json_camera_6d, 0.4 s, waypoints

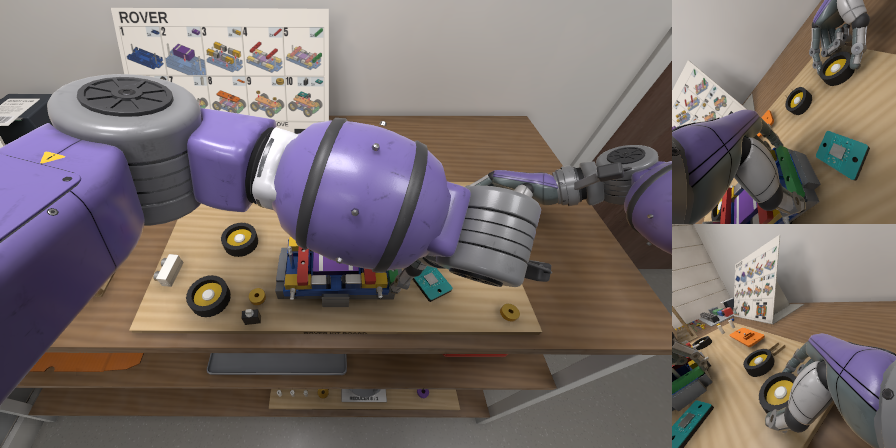R 249 -9 563, -66 71 25, -50 -66 56, 34, tips 16 13 124, 17 80 125, 6 44 65, -10 41 58. L 87 56 472, -27 63 73, 0 76 -65, 48, tips 15 -4 124, 14 -90 126, 6 -45 63, -10 -43 56. Base. Head 0 50. Camera 1255, 0 -64 -77
{"right": {"position": [0.249, -0.009, 0.563], "rotation": [-0.559, -0.250, -0.791, -0.498, -0.662, 0.561], "gripper": 0.034, "thumb": [0.016, 0.013, 0.124], "index": [0.017, 0.080, 0.125], "middle": [0.006, 0.044, 0.065], "ring": [-0.010, 0.041, 0.058]}, "left": {"position": [0.087, 0.056, 0.472], "rotation": [0.964, 0.170, 0.205, 0.003, 0.761, -0.649], "gripper": 0.048, "thumb": [0.015, -0.004, 0.124], "index": [0.014, -0.090, 0.126], "middle": [0.006, -0.045, 0.063], "ring": [-0.010, -0.043, 0.056]}, "base": [0.000, 0.000, 0.000], "head": [0.001, 0.874]}

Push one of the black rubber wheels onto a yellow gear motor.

{"right": {"position": [0.248, -0.009, 0.563], "rotation": [-0.559, -0.250, -0.791, -0.498, -0.662, 0.560], "gripper": 0.019, "thumb": [0.018, 0.049, 0.115], "index": [0.019, 0.045, 0.115], "middle": [0.006, 0.045, 0.063], "ring": [-0.010, 0.042, 0.056]}, "left": {"position": [0.088, 0.055, 0.471], "rotation": [0.964, 0.171, 0.204, 0.002, 0.761, -0.649], "gripper": 0.054, "thumb": [0.015, 0.001, 0.124], "index": [0.014, -0.094, 0.125], "middle": [0.006, -0.045, 0.064], "ring": [-0.010, -0.043, 0.057]}, "base": [0.000, 0.000, 0.000], "head": [0.001, 0.873]}
